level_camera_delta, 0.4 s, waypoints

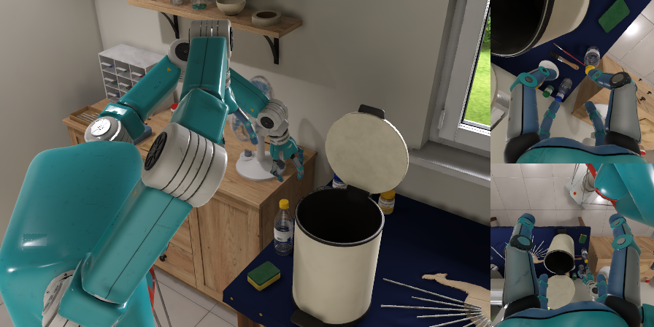R -68 532 857, 0 100 0, -15 0 99, 126, tips 0 -73 123, 72 0 123, 0 72 123, -72 0 123. L 112 894 1271, 26 96 9, -74 26 -62, 65, tips 0 39 123, 39 0 123, 0 -39 123, -39 0 123. Camera 2023, -2 56 83, 100 3 0

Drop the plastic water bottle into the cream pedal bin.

R500500500 L477603546500514524501t500500500i501500500m500499500r500500501
